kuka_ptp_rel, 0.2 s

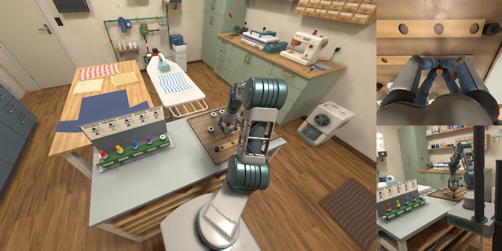R joints 61 -32 20 110 0 49 -74, 463 -320 55, 0 0 -100, 69 72 0, 11, tips 0 -14 157, 14 0 157, 0 16 157, -15 0 157. Torso joints 590. Base. Head -23 46. Camera 14 131 704, 64 -27 -72, -39 -92 0

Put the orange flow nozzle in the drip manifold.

PTP_REL {A1 -1.33, A2 -0.23, A3 -4.73, A4 -0.77, A5 -0.02, A6 5.50, A7 1.60}
GRIP(0.0)
